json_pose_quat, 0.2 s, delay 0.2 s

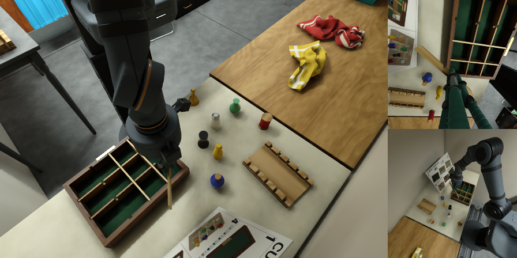R 542 -137 134, 2 1 -100, -52 -85 -2, 10. Base. Camera 780 -206 672, -45 30 -84, 59 80 -3
{"arm": {"position": [0.542, -0.137, 0.134], "rotation": [0.007, -0.963, 0.271, -0.006], "gripper": 0.010}, "base": [0.000, 0.000, 0.000]}

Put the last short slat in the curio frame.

{"arm": {"position": [0.497, -0.226, 0.130], "rotation": [-0.002, -0.996, 0.091, 0.006], "gripper": 0.000}}
